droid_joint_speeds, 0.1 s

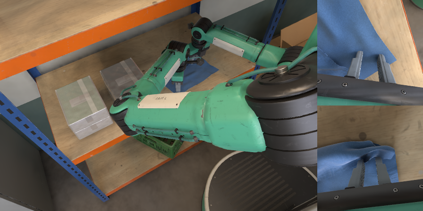R joints 32 -8 -24 62 2 -85 23, 678 -35 617, 19 -1 -98, 3 -100 1, 22. L joints 50 26 -77 81 56 -79 -73, 580 118 612, 0 -1 -100, -79 61 0, 30. Torso joints 576. Camera 5 480 1412, 54 -23 -81, -49 -87 -7

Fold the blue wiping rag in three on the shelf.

[0.01, 0.00, 0.00, -0.02, 0.00, 0.00, 0.00, 0.87, 0.00, 0.00, 0.00, 0.00, 0.00, 0.00, 0.00, 0.73, 0.000]
